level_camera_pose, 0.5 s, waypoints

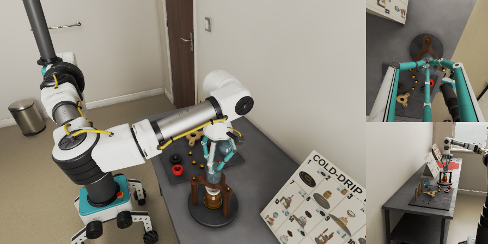R 78 537 499, -2 100 -1, -100 -2 -10, 13, tips 0 -12 199, 11 6 199, -12 8 198. Base. Camera 1497, -3 57 82, 100 5 0
R520634375498600499400498490013t500500500i500500500m500500500 B500500500

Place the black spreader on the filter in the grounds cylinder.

R515622382498600499400498490058t500475500i520511501m478512501
